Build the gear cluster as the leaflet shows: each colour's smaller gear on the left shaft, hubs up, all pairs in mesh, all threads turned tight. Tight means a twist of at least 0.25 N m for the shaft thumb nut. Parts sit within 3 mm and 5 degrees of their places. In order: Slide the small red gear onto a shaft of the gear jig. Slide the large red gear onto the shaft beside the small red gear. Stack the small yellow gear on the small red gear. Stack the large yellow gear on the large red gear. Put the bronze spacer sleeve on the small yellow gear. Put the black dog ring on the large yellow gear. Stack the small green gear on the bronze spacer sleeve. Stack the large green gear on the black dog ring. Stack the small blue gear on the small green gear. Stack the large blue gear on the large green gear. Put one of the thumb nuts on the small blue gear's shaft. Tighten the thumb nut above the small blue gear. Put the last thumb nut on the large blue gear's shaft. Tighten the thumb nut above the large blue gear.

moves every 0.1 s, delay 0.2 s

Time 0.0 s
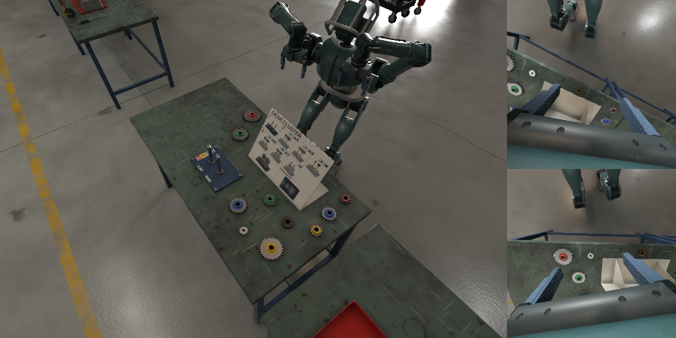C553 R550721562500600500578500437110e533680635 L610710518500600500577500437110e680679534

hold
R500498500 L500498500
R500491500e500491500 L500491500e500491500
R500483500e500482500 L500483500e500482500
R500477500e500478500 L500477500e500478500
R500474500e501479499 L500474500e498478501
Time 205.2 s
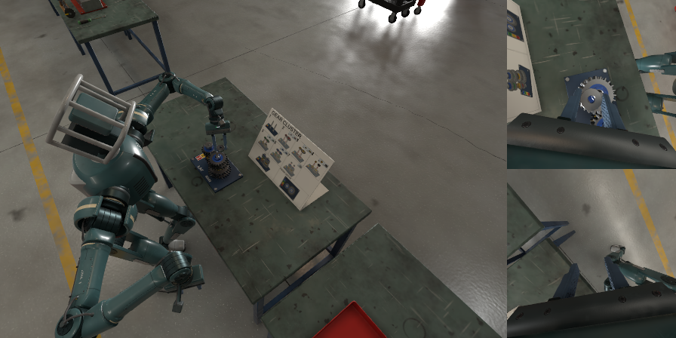C553 R451748312500600500403500474047e387716278 L460761468506587451401500487036e399720543

hold
hold
hold
L500501501
L499503501
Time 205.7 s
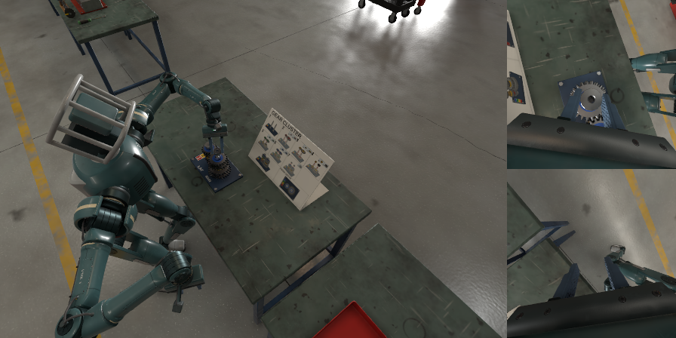C553 R451748312500600500403500474047e387716278 L458761466506587451401500488036e399720543

L498504502
L497504502
L498504501
L499505501
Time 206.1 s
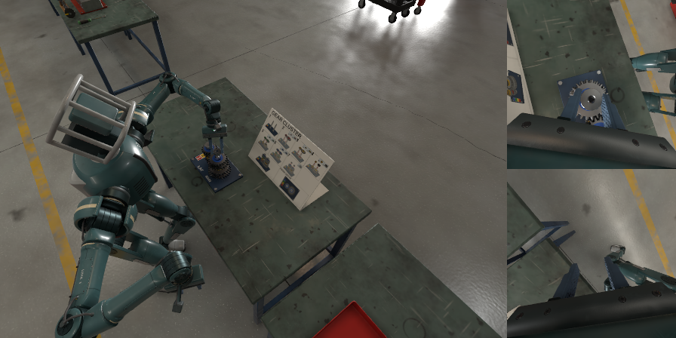C553 R451748312500600500403500474047e387716278 L457763467506587451401500488036e398720543

L499506501
L500506500
L500505500
L500505500
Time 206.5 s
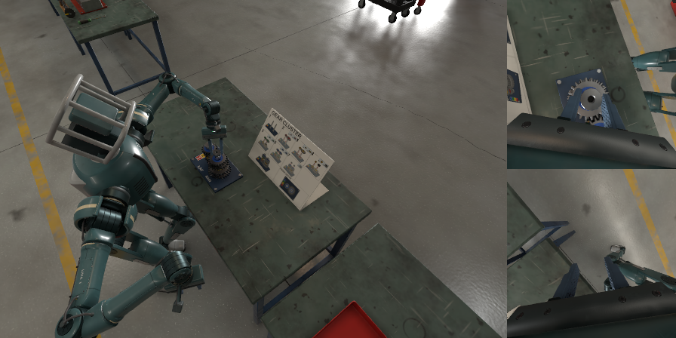C553 R451748312500600500403500474047e387716278 L457765467506587451401500488036e397721544

L500505500
L500503500
L500501500
L500500500500500500500
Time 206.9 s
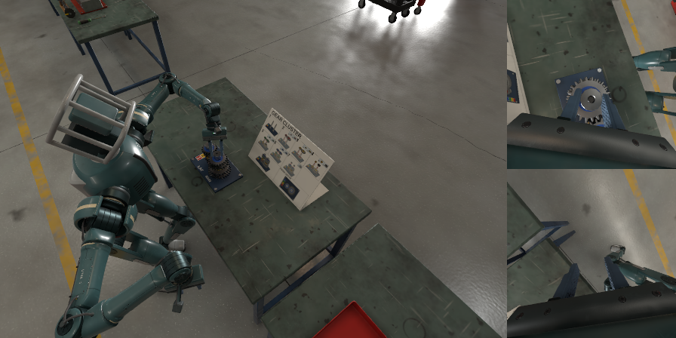C553 R451748312500600500403500474047e387716278 L457767467506587451401500488036e397721544

hold
L500500500500500500517
hold
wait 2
L500500500500499500500
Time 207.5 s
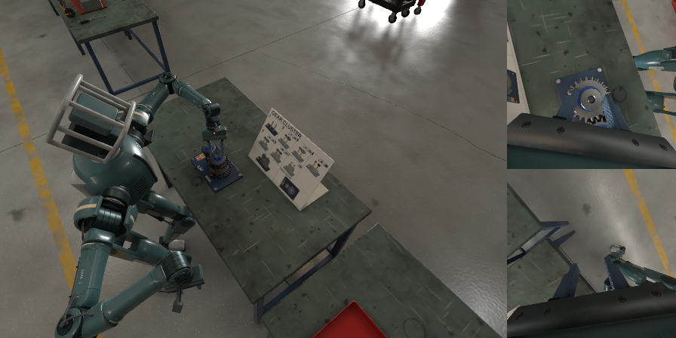C553 R451748312500600500403500474047e387716278 L457767467506587451401500488049e397721544

L501499500506486502500
L502497501513469504500
L501495501516460506500
L501495502516456509500e527488489
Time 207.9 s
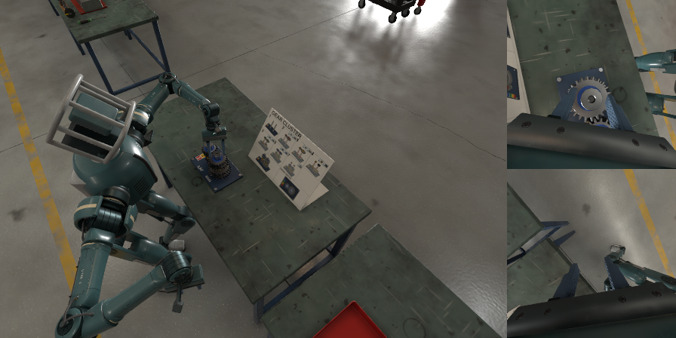C553 R451748312500600500403500474047e387716278 L457767467511590458404499473053e399720543

L501496503514455513500
L500495502512454515500
L498496501509454514500
L498497501505454513500
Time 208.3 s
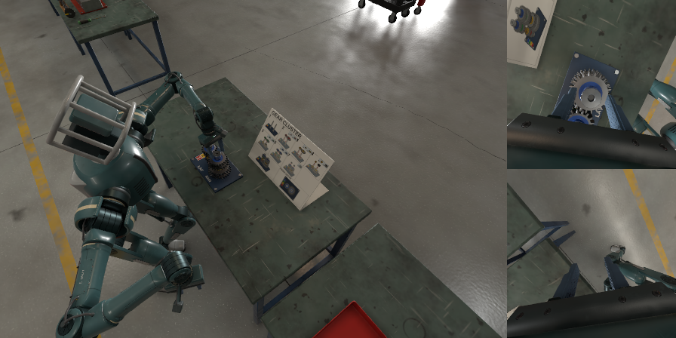C553 R451748312500600500403500474047e387717278 L458765468515598486435499424053e408717539

L499498501502454509500
L500499501501455504500e505495496
L500501500500455500500
L500501499500454499500
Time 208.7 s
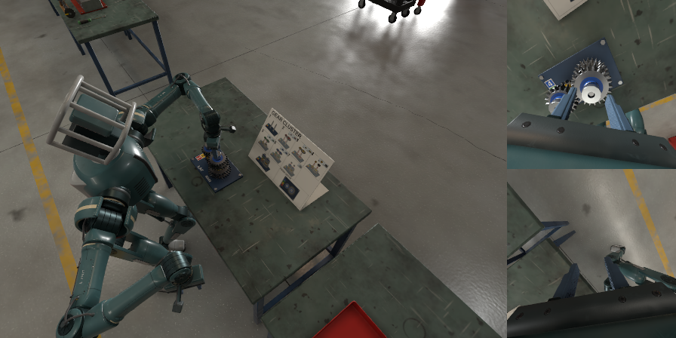C553 R451748312500600500403500474047e387717278 L457764468500600500500500400053e418714533

L500502500500455500500
L500503500500455500500
L500504500501455500500e500496500
L500504500501455500500
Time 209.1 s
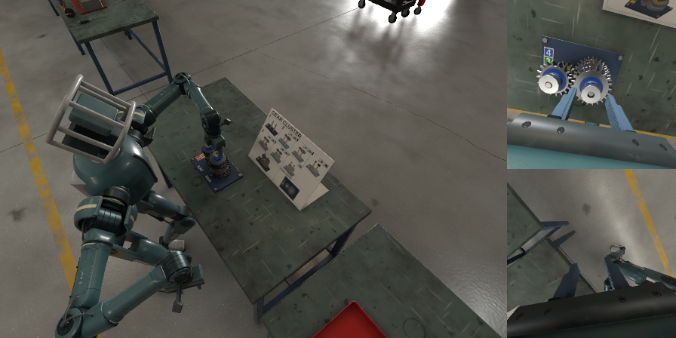C553 R451748312500600500403500474047e387716278 L457764468500600500564500423053e418713533

L500503500500454500500
L499505500500455500500
L500503500501467500500
L500501500500486500500
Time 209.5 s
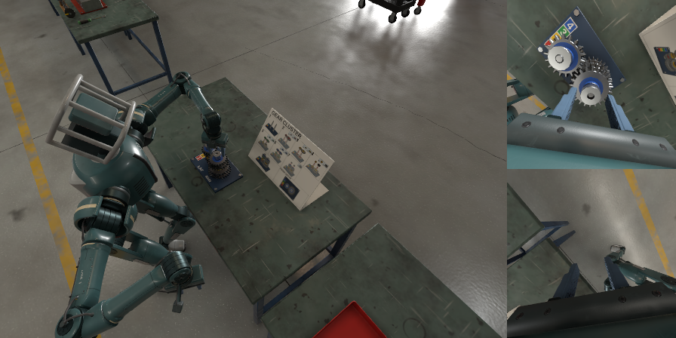C553 R451748312500600500403500474047e387716278 L457766468500600500598500482053e418713533

L500500500500497500500
L500500500
hold
L500502500
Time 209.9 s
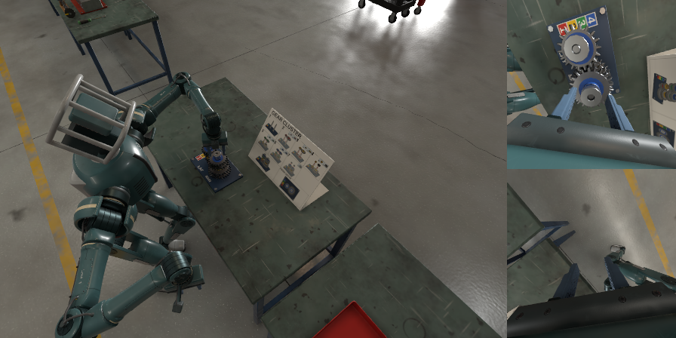C553 R451748312500600500403500474047e387716278 L457767468500600500599500512053e418713533

L499506500
L498506500
L499503500
hold
